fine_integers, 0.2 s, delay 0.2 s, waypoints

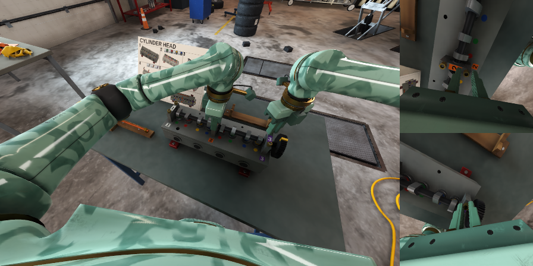R 449 -196 168, 0 0 -100, 42 -91 0, 12. L 447 4 168, 1 0 -100, -99 16 -1, 24. Base. Camera 134 11 530, 59 9 -80, 15 -99 0
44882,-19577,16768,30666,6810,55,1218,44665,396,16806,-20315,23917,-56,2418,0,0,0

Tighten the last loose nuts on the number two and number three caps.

44951,-19681,16818,30327,-8179,26,0,44616,455,16793,-25978,17601,-23,2418,0,-2,-1
